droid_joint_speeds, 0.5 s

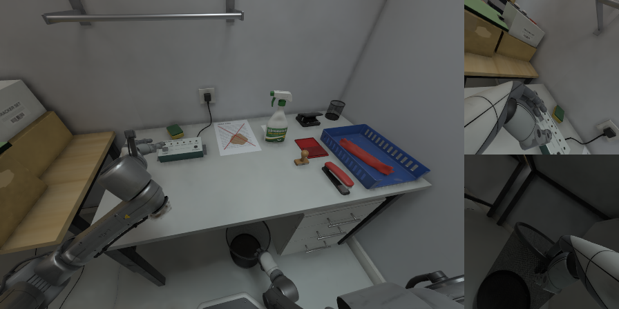R joints -4 5 -27 36 22 34 -10, 390 -214 250, 43 9 -90, 88 18 44, 0, tips 18 44 133, 24 58 135, 6 57 136, -12 65 131. L joints 31 34 -42 132 -11 -96 147, 627 154 927, 78 -51 -37, -46 -86 21, 34, tips 14 -25 134, 25 -75 135, 6 -76 135, -11 -77 131. Torso joints 592. Base. Head -11 43. Camera 134 -16 1297, 72 -15 -68, -20 -98 0

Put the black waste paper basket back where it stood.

[-0.17, 0.03, 0.10, 0.37, -0.10, -0.22, -0.04, 1.00, 0.000, 0.000, 0.000, 0.000, 0.000, 0.000, 0.000, 0.000, 0.000, 0.000, 0.000, 0.000, 0.00, 0.00, 0.00, 0.00, 0.00, 0.00, 0.00, 0.67, 0.000, 0.000, 0.000, 0.000, 0.000, 0.000, 0.000, 0.000, 0.000, 0.000, 0.000, 0.000, 0.000, 0.000, 0.000, 0.000, 0.00, 0.00]
